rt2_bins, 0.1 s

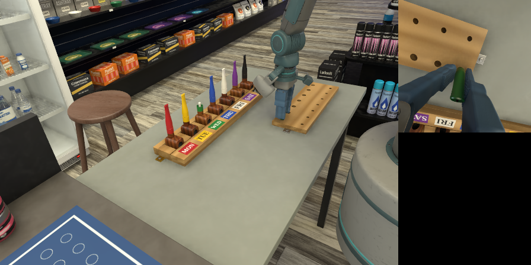R 477 -69 40, 0 1 -100, -29 96 1, 19. Base. Camera -75 642 559, 69 -47 -55, -60 -80 -8

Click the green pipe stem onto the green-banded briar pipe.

0 131 132 142 128 128 128 255 128 128 128
